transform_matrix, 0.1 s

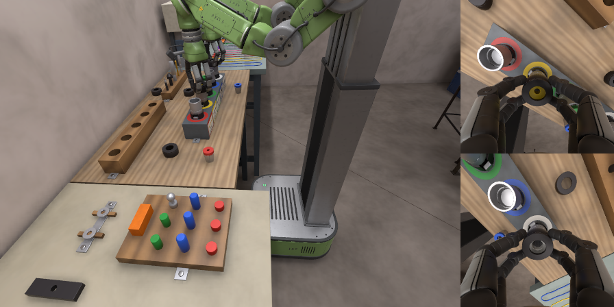R 388 -182 991, 0 0 -100, 82 -57 0, 33, tips 19 -24 146, 18 25 146, -18 25 146, -18 -23 146. L 393 82 991, 0 0 -100, 54 -84 0, 34, tips 19 25 146, 18 -25 146, -18 -23 146, -18 24 146. Base. Camera 191 821 1304, 12 -76 -64, -99 -10 -7
right matrix: 0.574 0.819 0.001 0.388 0.819 -0.574 -0.001 -0.182 0.000 0.001 -1.000 0.991; gripper: 0.033; thumb: 0.019 -0.024 0.146; index: 0.018 0.025 0.146; middle: -0.018 0.025 0.146; ring: -0.018 -0.023 0.146
left matrix: 0.839 0.544 0.002 0.393 0.544 -0.839 0.002 0.082 0.003 -0.001 -1.000 0.991; gripper: 0.034; thumb: 0.019 0.025 0.146; index: 0.018 -0.025 0.146; middle: -0.018 -0.023 0.146; ring: -0.018 0.024 0.146
base: 0.000 0.000 0.000

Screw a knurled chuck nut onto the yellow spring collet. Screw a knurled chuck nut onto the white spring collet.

right matrix: 0.567 0.824 0.000 0.388 0.824 -0.567 0.000 -0.182 0.000 0.000 -1.000 0.996; gripper: 0.035; thumb: 0.019 -0.026 0.146; index: 0.018 0.026 0.146; middle: -0.018 0.026 0.146; ring: -0.018 -0.025 0.146
left matrix: 0.839 0.544 0.001 0.394 0.544 -0.839 0.002 0.082 0.002 -0.002 -1.000 0.995; gripper: 0.036; thumb: 0.019 0.027 0.146; index: 0.018 -0.026 0.146; middle: -0.018 -0.024 0.146; ring: -0.018 0.025 0.146
